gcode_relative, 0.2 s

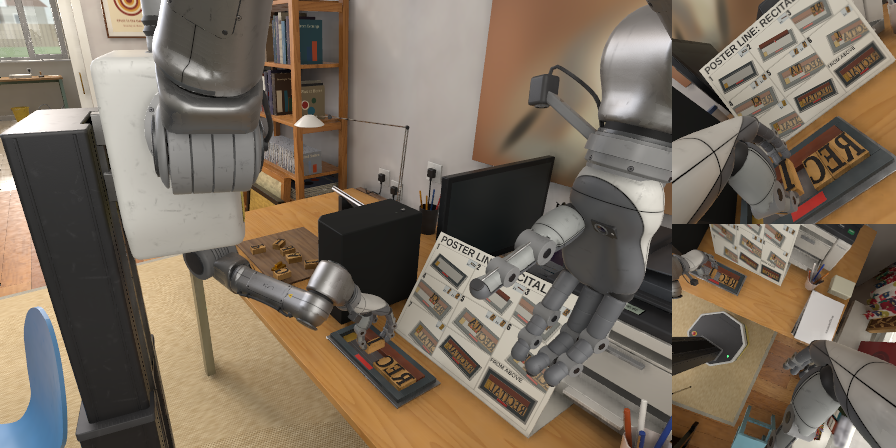R 280 -504 526, -79 1 -61, 61 0 -79, 104, tips 9 -10 133, 25 112 135, 7 113 135, -11 113 131. L 430 18 73, 6 2 -100, -98 -19 -6, 46, tips 13 -19 134, 26 -81 135, 7 -81 136, -11 -46 60. Base. Camera 30 -735 750, 34 85 -40, 93 -37 0

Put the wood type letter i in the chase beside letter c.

T2 G91 G1 X3.4 Y-3.0 Z-12.5 A0.0 B0.0 C0.0 S31.1
